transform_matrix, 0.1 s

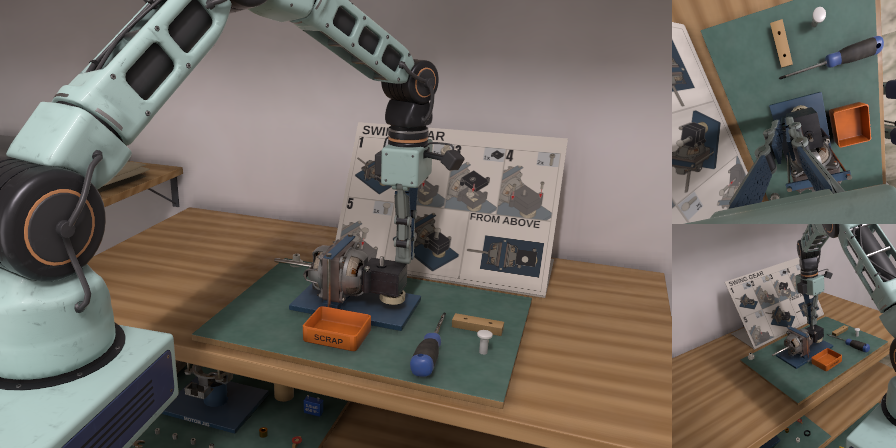R 565 -262 117, 0 -1 -100, -100 7 0, 7. Base. Camera -453 -464 533, 90 29 -34, 30 -95 0
matrix: -0.067 -0.998 -0.005 0.565 -0.998 0.067 -0.012 -0.262 0.013 0.004 -1.000 0.117; gripper: 0.007
base: 0.000 0.000 0.000

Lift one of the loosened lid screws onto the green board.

matrix: -0.067 -0.998 -0.004 0.565 -0.998 0.067 -0.013 -0.263 0.013 0.003 -1.000 0.120; gripper: 0.000
